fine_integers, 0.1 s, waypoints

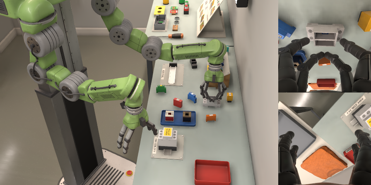R 486 -206 193, 0 0 -100, 35 94 0, 126, tips 18 -74 147, 18 74 147, -18 74 147, -18 -74 147. L 584 318 58, 9 -26 -96, 94 34 0, 64, tips 18 40 146, 18 -40 147, -18 -7 147, -18 7 147. Base. Camera 1037 -947 1142, -46 64 -62, 84 53 -7
48615,-20591,19275,5507,30925,-8,12610,1842,-7386,14666,1842,7367,14672,-1842,7367,14672,-1842,-7368,14672,58378,31808,5811,16700,23819,-2340,6389,1843,3981,14641,1842,-4008,14678,-1842,-689,14715,-1842,706,14721,0,0,0

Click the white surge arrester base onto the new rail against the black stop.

48590,-20605,19282,5414,30935,-3,12610,1842,-7381,14668,1842,7362,14674,-1842,7362,14674,-1842,-7362,14674,58366,31799,4562,16693,23809,-2245,5465,1843,3469,14641,1842,-3497,14678,-1842,-500,14652,-1842,514,14659,36,29,-1
